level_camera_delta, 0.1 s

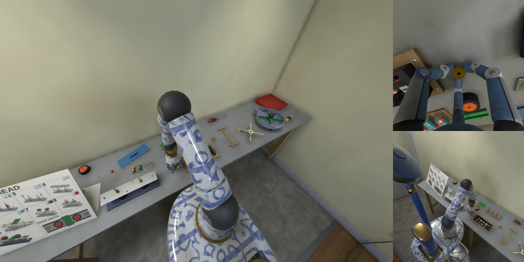R -139 787 406, 0 100 0, -93 0 38, 22, tips 0 -18 146, 17 10 145, -17 10 145. Base. Camera 803, 0 74 67, 100 0 0

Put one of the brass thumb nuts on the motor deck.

R500494500500500500485t500511494i486492493m514493493
